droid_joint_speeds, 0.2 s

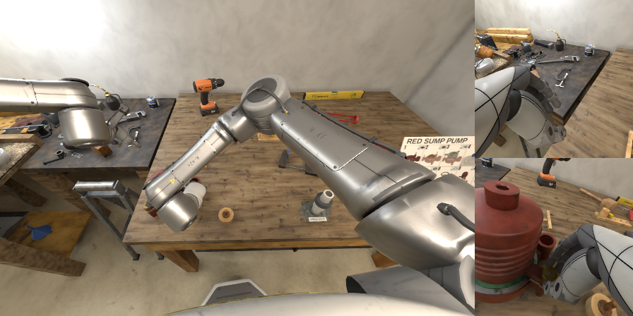R joints 91 5 -103 101 -133 87 -24, 461 124 87, 14 24 -96, 90 -44 2, 21, tips 16 33 133, 26 71 135, 7 69 134, -11 45 64. L joints 100 75 -108 116 -130 61 -45, 625 298 261, 32 -28 -91, -67 -74 0, 31, tips 15 -27 134, 25 -75 135, 7 -74 135, -11 -44 71. Torso joints 893. Base. Camera 133 -7 689, 65 -9 -76, -14 -99 0

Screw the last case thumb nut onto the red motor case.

[-0.37, -0.09, 0.51, -0.71, 0.82, 0.53, 0.74, 0.95, 0.003, 0.012, -0.003, 0.000, -0.006, -0.003, 0.000, -0.006, 0.000, 0.000, 0.003, -0.009, 0.00, 0.00, 0.00, 0.00, 0.00, 0.00, 0.00, 0.70, 0.000, 0.000, 0.000, 0.000, 0.000, 0.000, 0.000, 0.000, 0.000, 0.000, 0.000, 0.000, 0.000, 0.000, 0.000, 0.00]
